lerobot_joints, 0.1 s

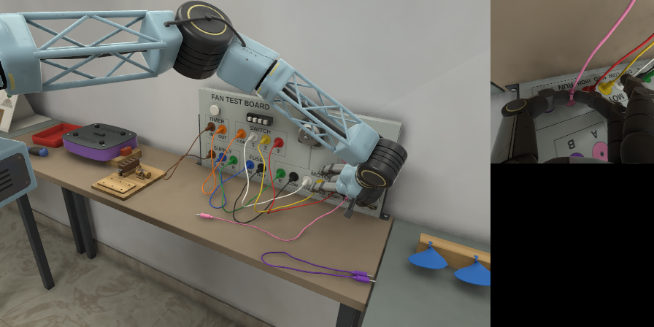R joints 26 86 -52 67 -68 -75 -3, 747 -585 63, 65 21 -73, 6 94 33, 4, tips 0 -16 158, 30 95 176, 0 11 162, -30 94 176. Torso joints 650. Camera -171 -590 601, 84 29 -45, 34 -94 2
{"j1.pos": 26.4, "j2.pos": 85.9, "j3.pos": -51.8, "j4.pos": 66.6, "j5.pos": -68.0, "j6.pos": -75.0, "j7.pos": -2.8, "grip.pos": 3, "thumb_x.pos": 0.0, "thumb_y.pos": -16.2, "thumb_z.pos": 157.5, "index_x.pos": 30.3, "index_y.pos": 94.6, "index_z.pos": 176.4, "middle_x.pos": 0.0, "middle_y.pos": 11.4, "middle_z.pos": 162.5, "ring_x.pos": -30.3, "ring_y.pos": 94.4, "ring_z.pos": 176.1, "t1.pos": 650.3}

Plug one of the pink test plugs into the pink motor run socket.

{"j1.pos": 26.4, "j2.pos": 85.9, "j3.pos": -51.6, "j4.pos": 66.8, "j5.pos": -67.8, "j6.pos": -75.2, "j7.pos": -3.2, "grip.pos": 0, "thumb_x.pos": 0.0, "thumb_y.pos": -14.2, "thumb_z.pos": 156.0, "index_x.pos": 30.3, "index_y.pos": 95.0, "index_z.pos": 176.3, "middle_x.pos": 0.0, "middle_y.pos": 6.3, "middle_z.pos": 160.5, "ring_x.pos": -30.3, "ring_y.pos": 93.6, "ring_z.pos": 176.6, "t1.pos": 650.3}
